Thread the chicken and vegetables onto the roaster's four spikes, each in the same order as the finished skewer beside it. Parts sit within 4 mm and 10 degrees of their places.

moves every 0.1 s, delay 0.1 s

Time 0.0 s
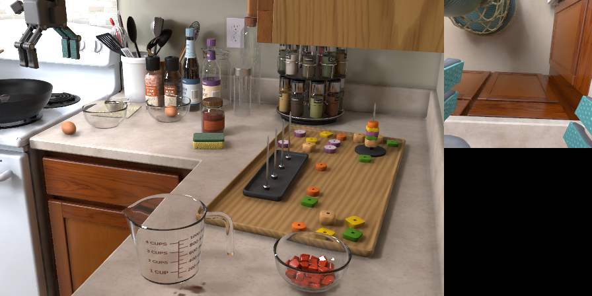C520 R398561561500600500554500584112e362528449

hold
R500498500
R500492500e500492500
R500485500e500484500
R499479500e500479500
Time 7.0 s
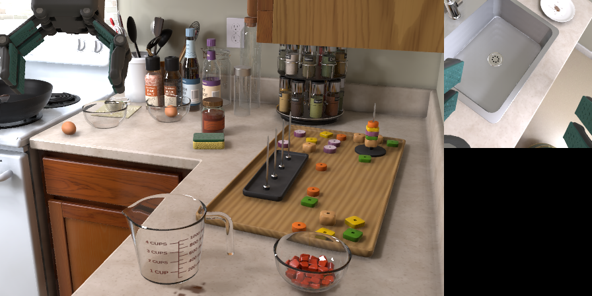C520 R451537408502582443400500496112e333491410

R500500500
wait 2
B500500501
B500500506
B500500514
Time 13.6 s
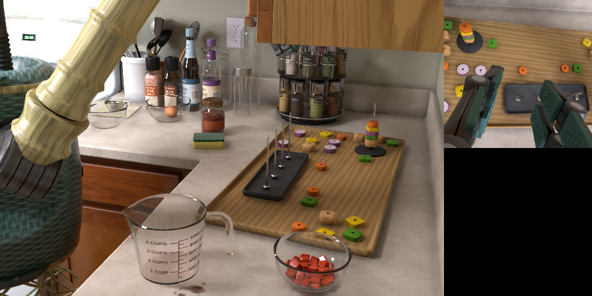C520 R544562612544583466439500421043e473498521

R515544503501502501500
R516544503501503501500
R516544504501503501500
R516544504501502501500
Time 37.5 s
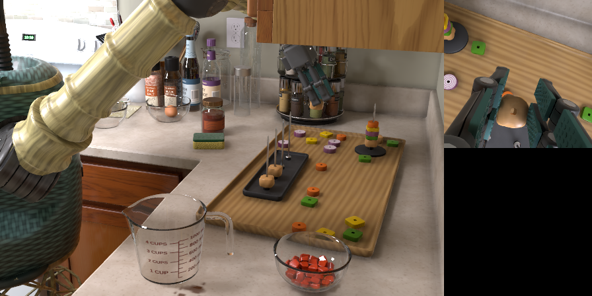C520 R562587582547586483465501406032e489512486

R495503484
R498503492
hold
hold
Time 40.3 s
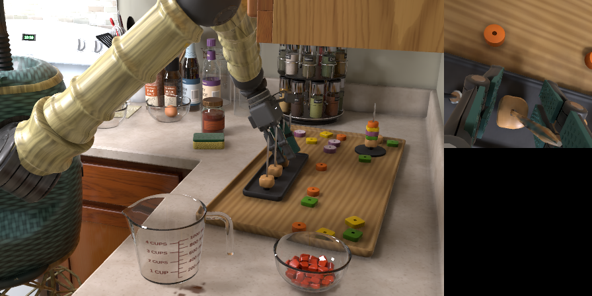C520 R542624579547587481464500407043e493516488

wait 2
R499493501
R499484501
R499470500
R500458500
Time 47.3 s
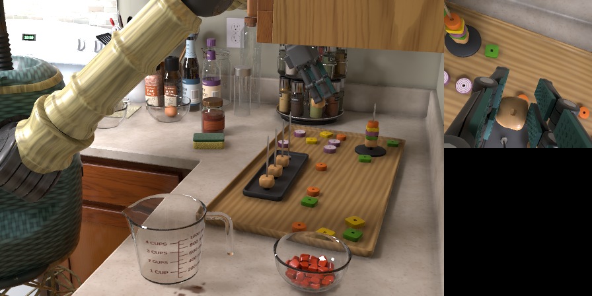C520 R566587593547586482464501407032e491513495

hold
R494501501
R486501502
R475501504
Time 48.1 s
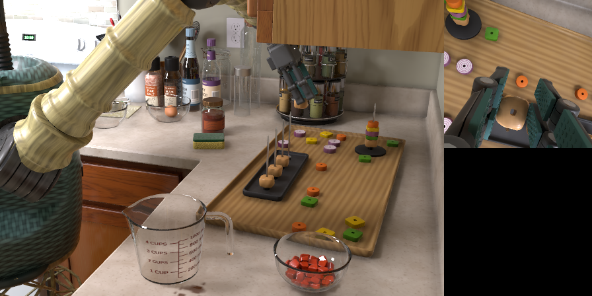C520 R553589595547586482464500407032e487509495

R493512502
R499515501
R500518500500500501500
R499525500
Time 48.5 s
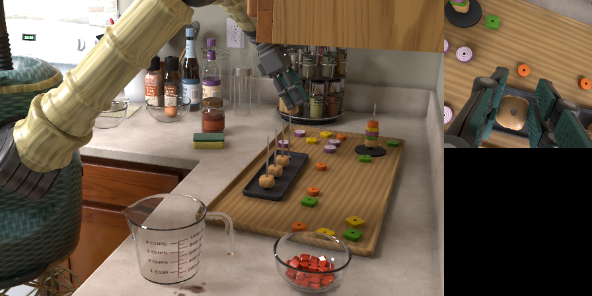C520 R549594596547586482464500407033e487509496

R500534500
R500540500
R500542500
R500540500
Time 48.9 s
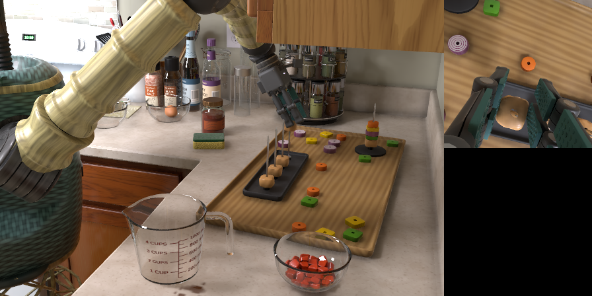C520 R548607596547587482464500407033e491513499

R500535500
R500525500e509511504
R500516500
R500507500
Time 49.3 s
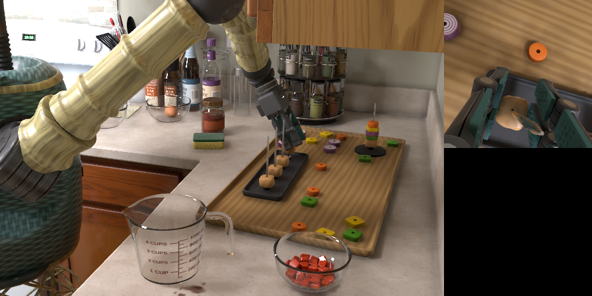C520 R548623596546587482464500407032e496518502

R500502500500500500510
hold
hold
hold
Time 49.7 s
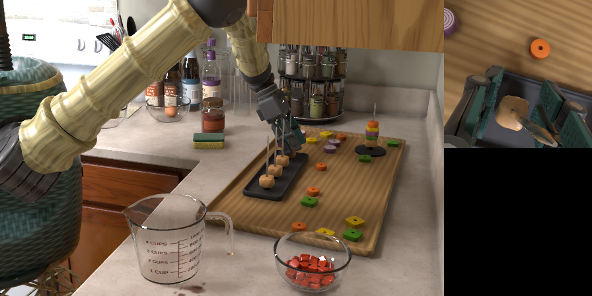C520 R549625595546587482464500407043e497519503

hold
hold
R499494500
R499486500
R500473500
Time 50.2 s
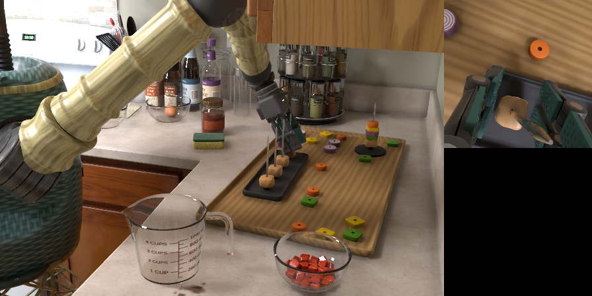C520 R548623595546587482464500407043e496518502

R500462501
R499455501
R499452500
R500452498
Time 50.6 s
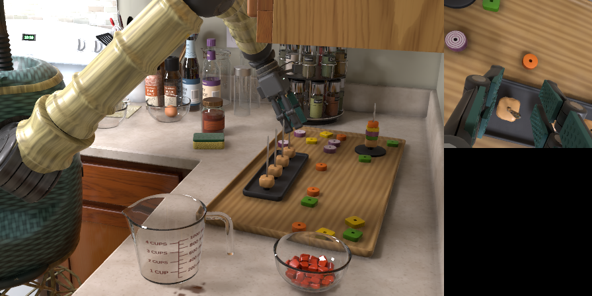C520 R548606596546587482464500407043e492513499

R501456494500501500500
R502469486
R502484477500502500500
R502500465500503500500
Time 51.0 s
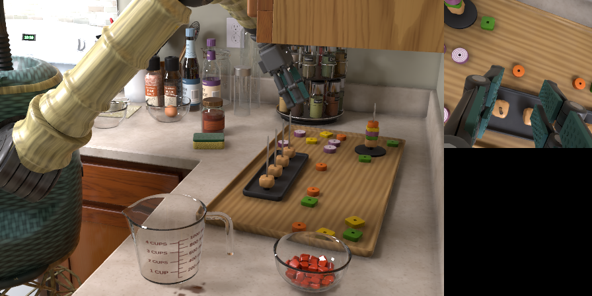C520 R549590591546587482463500407043e486508493

R503510457499503500500
R503515453499504500500e499508462
R503517453500504500500
R503518452500504500500
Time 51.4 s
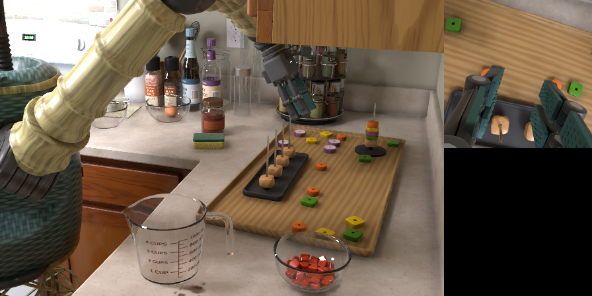C520 R550594573545587479458500409043e484510478

R503518451500504500500
R503519454500504500500
R503522456499504500500
R502526457499503500500
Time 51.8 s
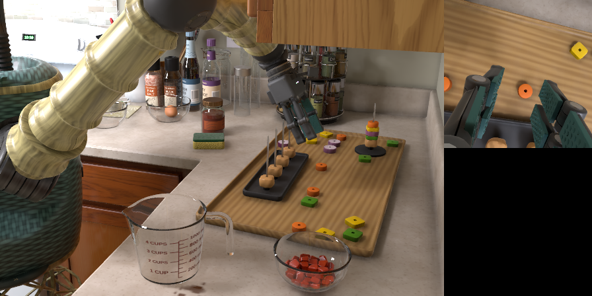C520 R551603552544587477453501412043e482514461

R502528459500503500500
R502529464500503500500
R502528471499503500500e503516479
R501521481
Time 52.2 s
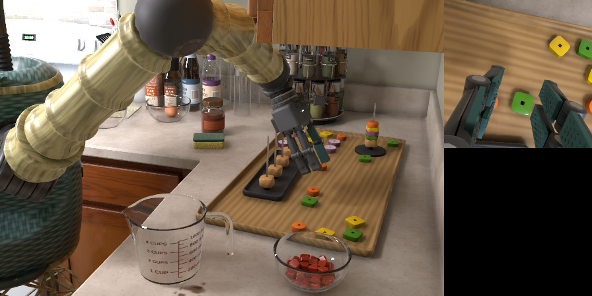C520 R552615535543587475449501414043e481521448

R500513489
R500505495
hold
hold
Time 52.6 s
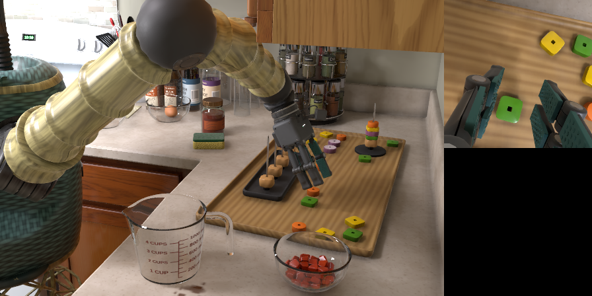C520 R552620530543586474448500414043e482525444

hold
R500505501
R500511501
R500519501
R500523500
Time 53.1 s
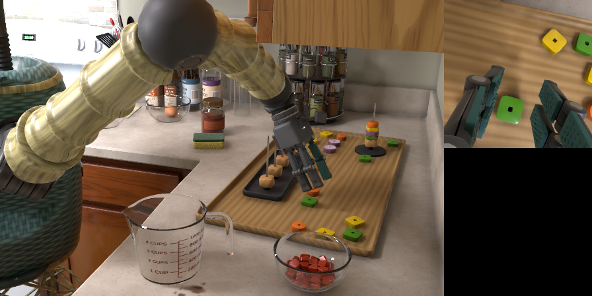C520 R553623530543586474448500414043e483526444

R499520500
R499513500
R499507501
hold
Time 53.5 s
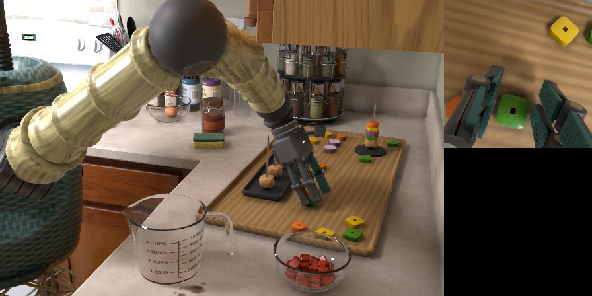C520 R552631530543586474448500414043e486528446

hold
R500499500500500500488
hold
hold
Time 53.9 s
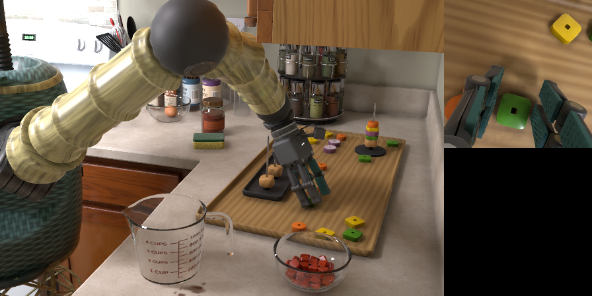C520 R552632530543586474448500414042e486528446

hold
R500499500
R500494500
R500487501
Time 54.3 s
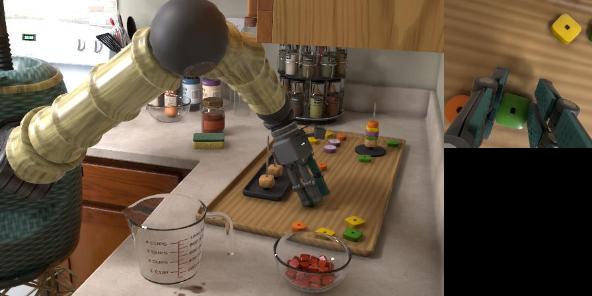C520 R553632530543586474448500414032e486528446

R499476502
R497466504500499500500
R494459510500497500500
R491455516500495500500
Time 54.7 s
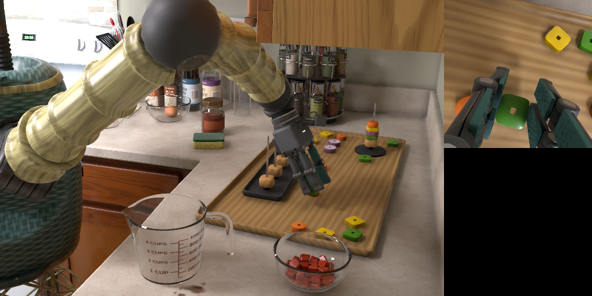C520 R552622531543587474449500414032e483525445

R489454520500493500500
R488455521500493500500e488487502
R489458519500494500500
R491464517500494500500
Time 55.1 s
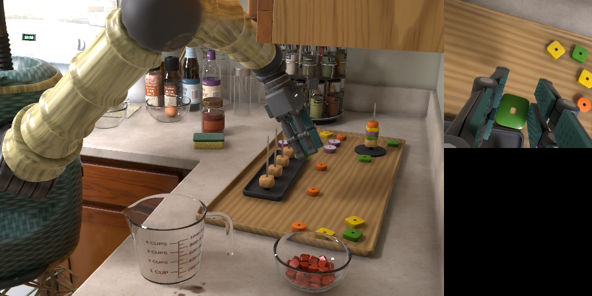C520 R548602539546586479457500410032e476518445

R493474513500496500500
R495483508500497500500
R498493504
R500498501
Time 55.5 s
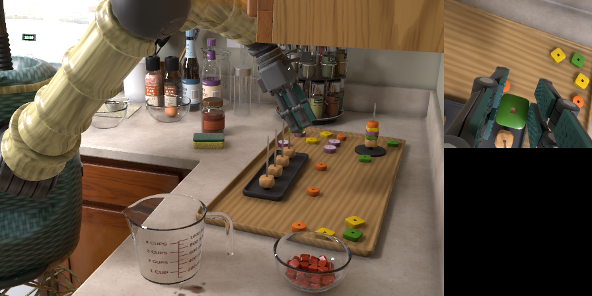C520 R545590544547586482463500407032e473514446

hold
hold
R493500501
R486501503
